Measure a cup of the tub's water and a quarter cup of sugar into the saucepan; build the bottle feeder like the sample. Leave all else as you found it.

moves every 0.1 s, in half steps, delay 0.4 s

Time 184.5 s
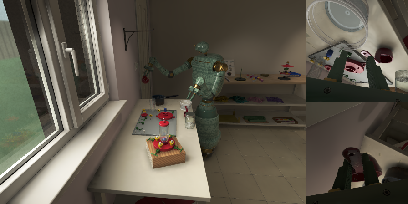C521 R470621763456583465579554529020e550623783 L582655642448583478553512416035e649663684

hold
R500500500
hold
hold
hold
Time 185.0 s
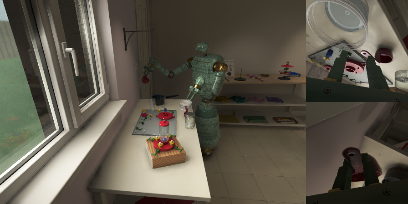C521 R470621764455583466579555529020e550623783 L583655642448583478553512416035e649663684

B500503501
B500511504
B500523507
R505496495 B500535511
B500545514
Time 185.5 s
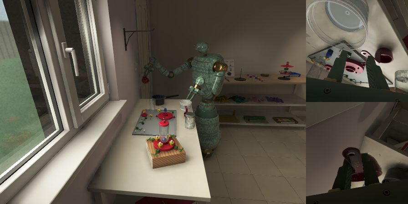C521 R470621763455583466579555529020e550623783 L583655642448583478553512416035e649663684

B500552516
B500556517
B500558518
B500557518
B500553517
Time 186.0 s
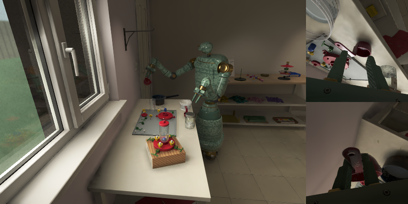C521 R478621741457583464577555532020e555623767 L595655624449583476557511418035e658663671

B500546515
B500537512
B500526508
B500515504
hold
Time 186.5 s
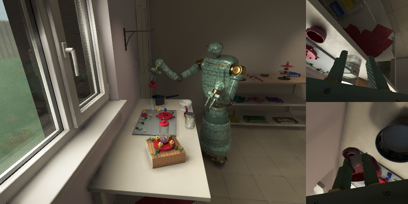C521 R492621706459583462575555537020e569623733 L616655596450583473561512422035e678663645

B501501501
B503501501
B504503500
B505505500
B506506500
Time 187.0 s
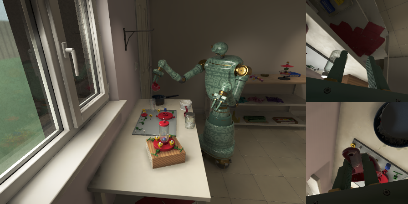C521 R499621691460583461574555539020e576623720 L626655584451582472563512423035e687663634

B508507501
B509508501
B510509501
B511510501
B512511501
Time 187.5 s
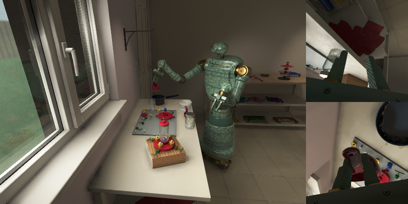C521 R498621688460583461574555539020e575623717 L625655582451582472563512424035e686663631

B513513501
B514514501
B516514501
B517515501
B518516502
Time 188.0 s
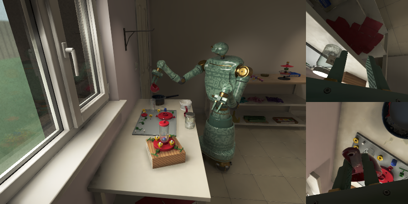C521 R496621679460583460574555539020e573623709 L623655573451582472564512424035e684663624

B518517502
B519518502
B520519501
B522520502
B523521502
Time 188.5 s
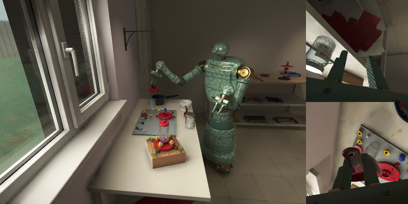C521 R494621667460583460574555539020e570623697 L621655562451583471564511424035e682663613

B523521502
B523522502
B524523502
B525523502
B526523502
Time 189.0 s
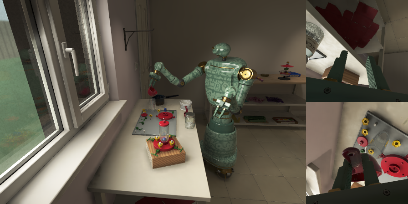C521 R490621649461583460574555540020e567623681 L619655545451583471565512425035e679663598

B526524502
B526525502
B526525502
B527525503
B528525503
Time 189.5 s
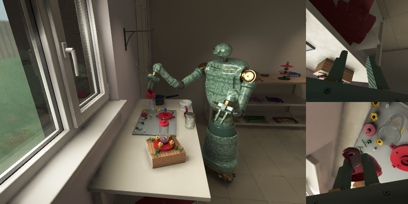C521 R487621630461583460573555540020e563623663 L616655527452583471565512425035e676663580

B528526502
B528526502
B528526502
B528526503
B528526502
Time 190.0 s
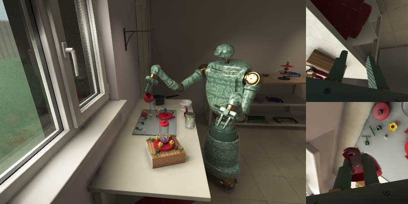C521 R483621609461583459573555541020e559623642 L613655507452583470566512426035e673663560

B528526502
B528526502
B528526503
B528526503
B528526502
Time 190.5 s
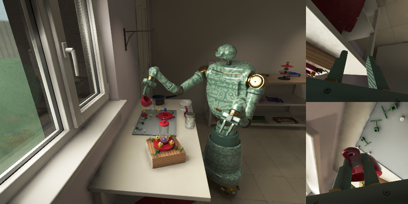C521 R479621587462583459573555542020e555623621 L610655486452583470566512426035e670663540

B527525502
B526524502
B526524502
B526524502
B525524503
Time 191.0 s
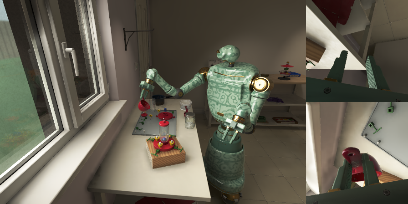C521 R476621565462583459572555542020e551623599 L608655465452583469567512427035e666663520

B525523502
B524522502
B523521502
B522521502
B522520502
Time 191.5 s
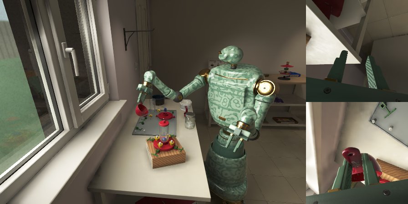C521 R473621546462583458572554543020e548623580 L606655447453583469568512427035e664663501

B521520502
B520519502
B519518501
B518516501
B517516501
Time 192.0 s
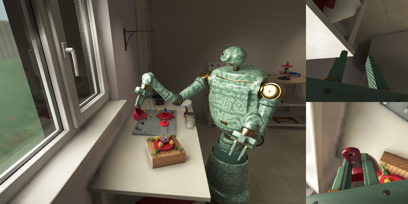C521 R470621526463583458572555544020e545623562 L604655429453583469568512428035e662663484

B516515502
B515514502
B514513501
B513512501
B512511501
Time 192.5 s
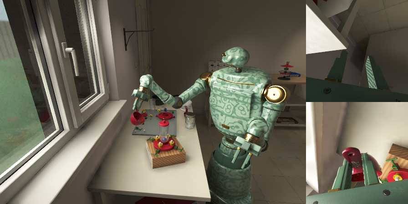C521 R468621512463583458571555544020e543623548 L602655415453583468569512428035e660663471

B511510501
B509508501
B508507501
B507506500
B506505500
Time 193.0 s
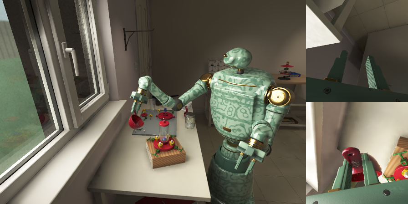C521 R467621502463583458571555544020e541623537 L601655405453583468569512429035e659663461

B504504500
B503503500
B502502500
hold
hold
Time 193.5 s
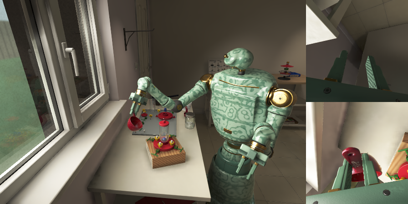C521 R466621496463583458571555544020e540623531 L601655400453583468569512429035e658663455

hold
R504502501489514476500
R506510500479528450500
R507524502477534440500
R507544502477534440500
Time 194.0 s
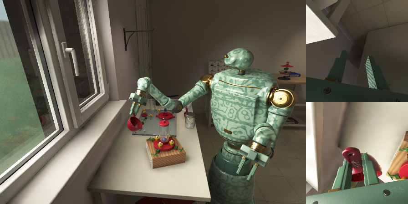C521 R466621495463583458571555544020e540623530 L601655399453583468569512429035e658663454

R506574500478530446500
R504600499481524455500
R504618499489518470500e511528503
R502620499495512483500e514532504
R502616501496506493500e511532503
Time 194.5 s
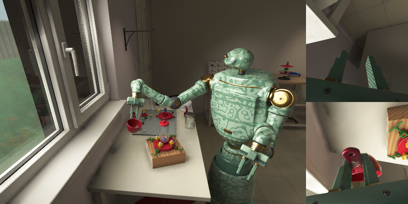C521 R467629495490585448597521515020e537616530 L601655399453582468569512429035e658663454

R502608499497502497500e510524505
R501590502e505516509
R499562502e500510508
R499532502
R501510502
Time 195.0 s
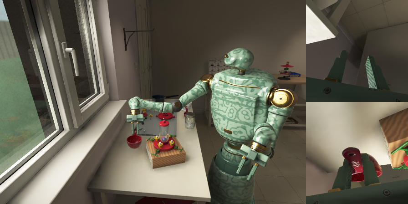C521 R468660495501581441600500502020e539622531 L601655399453583468569512429035e658663454

hold
hold
R500498500500500500524
hold
hold
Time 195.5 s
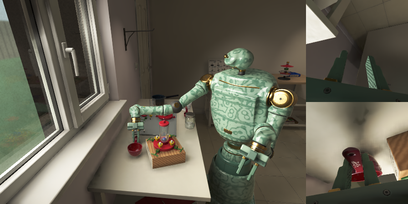C521 R468672495501581441600500502020e540624533 L601655399453583468569512429035e658663454

hold
R501494502
R501470504503496503500 L500496494500504500500
R499440504510492507500 L500494485498508501500
R495414510524482520500 L499492482498508501500
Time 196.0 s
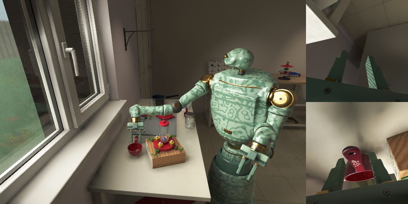C521 R468672495501581441600500502044e540624533 L601655399453583468569512429035e658663454

R490398517538470531500 L499494484498508501500
R489396520545464535500 L499494488498506501500
R485400521548462536500e484466502 L499494490498506501500
R483402521548460538500 L500496492
R483404521548462538500 L500496492500504500500
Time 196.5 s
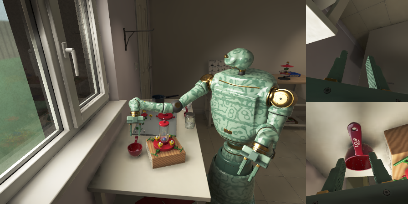C521 R467658497497588452599510512044e540622530 L600654396452582470566511425035e657663451

R485404519548462536500 L500496492500504500500
R483406520548462536500 L500496492498504501500
R481406520548462538500 L500496494498504501500
R480404518546462539500e492486509 L500494494500504500500
R482404518546462539500e491490513 L500496492500504500500
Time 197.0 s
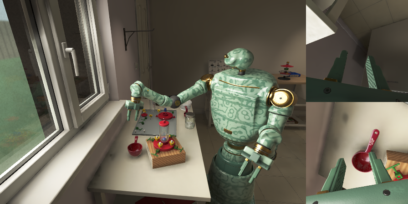C521 R463631502475596490580526554044e536614530 L600653393450582471562511422035e657662448

R482404516548462538500e493494512 L500496492498504501500
R481404514548462538500 L500496492498504501500
R483404513548462538500 L500496492500506500500
R484408511546462537500 L499494490500506500500
R486416508541464536500 L498492486498506501500
